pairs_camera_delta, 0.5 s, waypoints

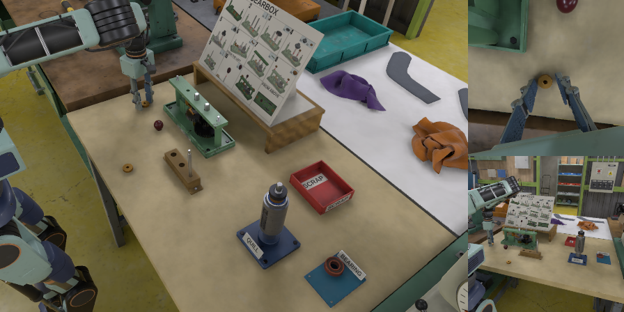R -315 -194 1300, -5 70 71, -53 59 -61, 43. Base. Camera 826, 5 -70 -71

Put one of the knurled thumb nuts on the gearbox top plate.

position x=+0 y=+0 z=+0 rotation rx=-0.5 ry=+0.0 rz=+0.0 grip=-25 | base forward=+0 left=+0 turn_left=+0.0
